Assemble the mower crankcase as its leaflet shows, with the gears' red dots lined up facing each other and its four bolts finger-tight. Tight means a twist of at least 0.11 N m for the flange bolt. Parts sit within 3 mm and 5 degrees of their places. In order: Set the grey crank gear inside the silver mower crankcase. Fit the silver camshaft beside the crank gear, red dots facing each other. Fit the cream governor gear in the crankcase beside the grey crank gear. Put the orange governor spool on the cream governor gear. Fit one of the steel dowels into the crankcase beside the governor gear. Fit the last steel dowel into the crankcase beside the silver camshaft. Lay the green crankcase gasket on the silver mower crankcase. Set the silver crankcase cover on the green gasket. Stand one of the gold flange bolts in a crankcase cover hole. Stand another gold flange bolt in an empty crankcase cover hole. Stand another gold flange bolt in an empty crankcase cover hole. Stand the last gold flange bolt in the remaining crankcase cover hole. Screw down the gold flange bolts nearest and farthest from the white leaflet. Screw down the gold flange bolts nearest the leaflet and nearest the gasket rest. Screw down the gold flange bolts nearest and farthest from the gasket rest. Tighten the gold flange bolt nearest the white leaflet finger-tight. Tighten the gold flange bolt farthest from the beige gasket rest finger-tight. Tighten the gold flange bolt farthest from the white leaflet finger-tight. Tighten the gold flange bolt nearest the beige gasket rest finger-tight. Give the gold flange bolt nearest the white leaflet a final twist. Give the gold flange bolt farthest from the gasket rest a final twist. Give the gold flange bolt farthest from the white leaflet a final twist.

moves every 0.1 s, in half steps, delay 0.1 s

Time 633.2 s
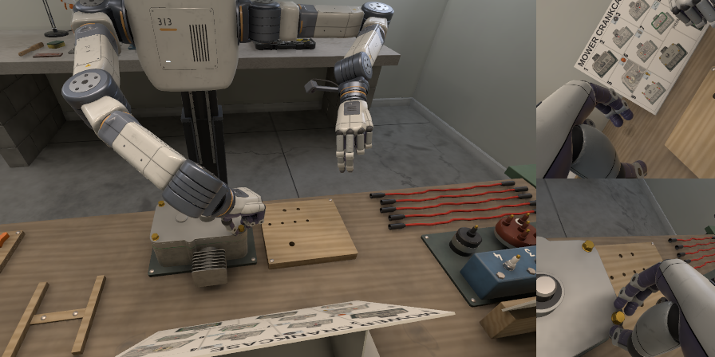C538 R490620357502600502565497576018t515531624i524563626m507564626r490540566l478539559e417562388 L551595387515594470529525592050t515485624i524421626m506421625r490460566l479461560e585542498

hold
hold
Rt500503501i500495500m500496500
Rt500504501i500494500m500494500
R500514500503502500500t500505500
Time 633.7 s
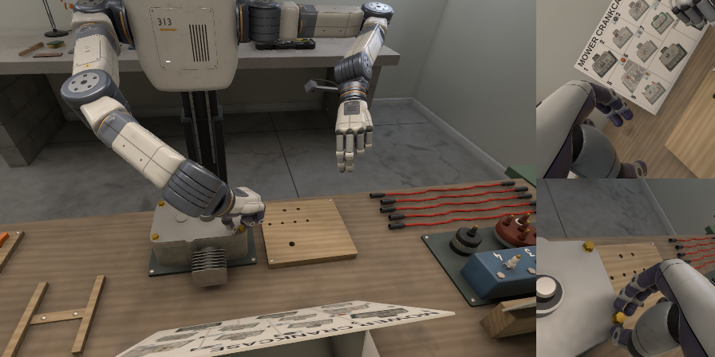C538 R490620358502600502565497576013t515532625i524560626m507560626r490540566l478539559e417562388 L551595387515594470529525592050t515485624i524421626m506421625r490460566l479461560e585542498

R500516500t500504499i500497499m500497499r500500499
R500516500502504499500
R498514501502506499500t500501500e485506496
R498514501502508499500t501502500i499498500m500498500e484504494
R501514502502510499500t501506498i499496499m500496498r500500498l500501498
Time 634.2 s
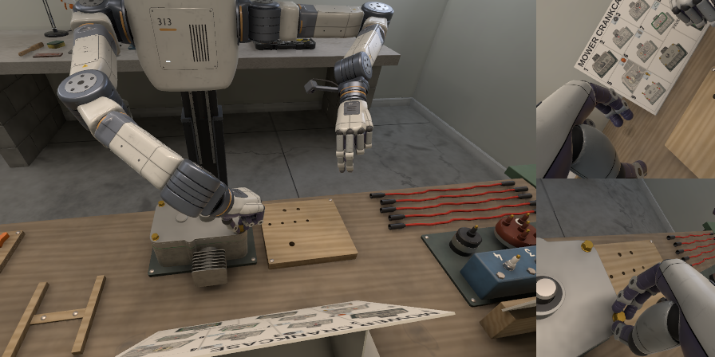C538 R490621358502600502568497573007t515536624i524557625m506558625r490540566l479539559e415562388 L551595387515594470529525592050t515485624i524421626m506421625r490460566l479461560e585542498

R501514502502518499500t501507498m500495498r500500497l501501497
R498514501502528499500i499497499
R498512501502544499500r500500497l501501498
R500512503502558499500r500500497l501501498
R501512504502564499500l500500498e422504489
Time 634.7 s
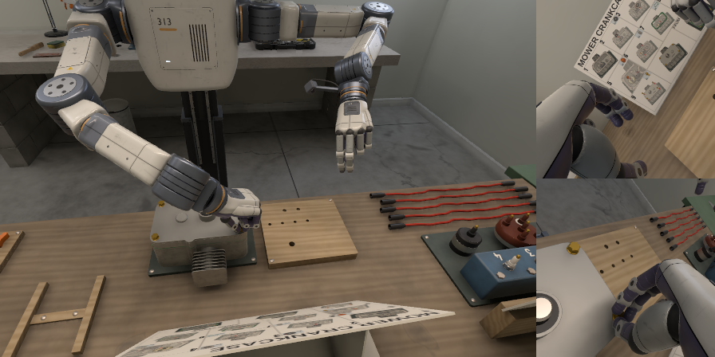C538 R490621357503600501587497550000t515540622i524555625m506555624r491540561l479540556e402564385 L551595387515594470529525592050t515485624i524421626m506421625r490460566l479461560e585542498

R501512504500566500500r499500497l500500498
R502512503500568500500l500500498
R502512503502568499500r500501497l500501498
R504512502502568499500r500501498l500501498
R505512504502568499500
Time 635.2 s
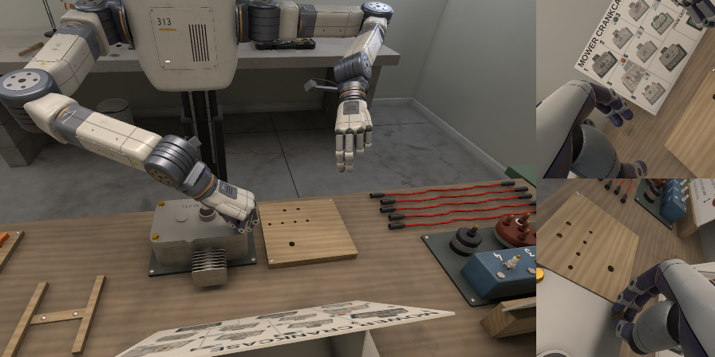C538 R489621358503600500600497499000t514541622i524555625m506553623r490541558l478541553e390561383 L551595387515594470529525592050t515485624i524421626m506421625r490460566l479461560e585542498

R505514504500566500500t501502500r499502499
R503514505501564502500e502478496
R503514505501564502500
R504514502502568499500t502502499r500500501
R504514502502568499500t501501500l501500501
